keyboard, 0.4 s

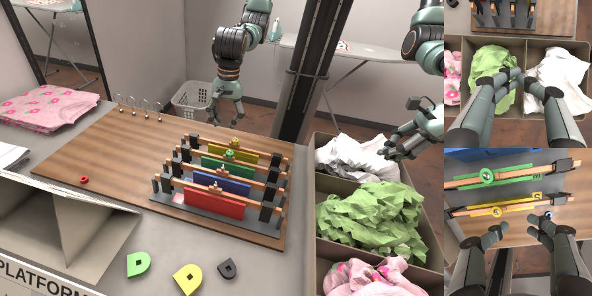R 34 407 610, 0 100 0, -93 0 37, 30, tips 0 -24 146, 12 23 147, -12 23 147. L 430 351 431, -40 91 12, 29 0 96, 0, tips 0 6 144, 12 -3 146, -12 -3 146. Base. Camera 1397, 4 64 76, 100 -6 0

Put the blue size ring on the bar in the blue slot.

R> a64 f32 w58 q11 L> a1 w1
